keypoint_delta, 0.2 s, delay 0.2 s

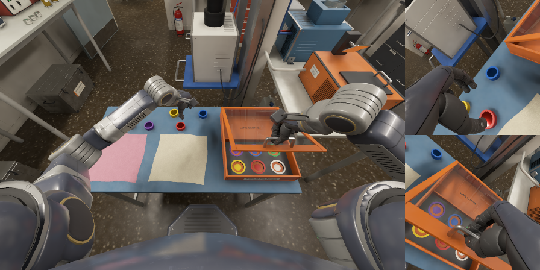R 241 419 241, 0 98 -21, 0 21 98, 0, tips 15 42 123, 21 50 125, 6 48 122, -10 43 56, -22 42 51. L -78 519 452, -1 100 -1, -36 -1 -93, 56, tips 15 -12 124, 24 -82 125, 6 -83 125, -10 -40 66, -22 -39 60. Base. Head 0 58. Camera 665, 0 85 53, 100 0 0

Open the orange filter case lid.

R502428555499503516499501517t503523489i499487494m499495497r500499500l500500500 L529531535499500507504499496t499499500i499501500m501501500r500499500l501500500 B500500500
